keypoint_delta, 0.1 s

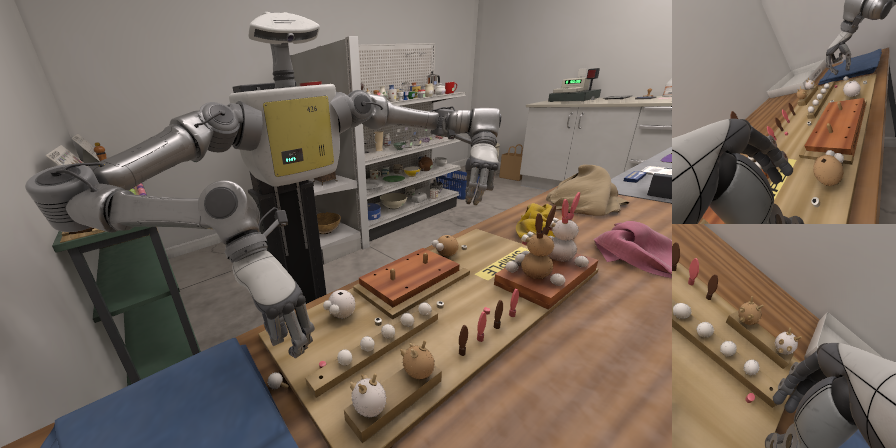R -108 365 401, 0 100 -1, 61 -1 -79, 31, tips 15 27 134, 26 74 135, 7 74 135, -11 43 71. L 336 303 812, -21 97 -15, 17 19 97, 44, tips 14 -21 134, 26 -81 135, 7 -81 135, -11 -43 72. Base. Camera 441, -4 39 92, 100 9 0

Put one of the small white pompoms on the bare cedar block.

R475509481500500506501500495t500500500i500500500m500501500r500500500 L500500500501501504499499495t500500500i500500500m500500500r500499500 B500500500
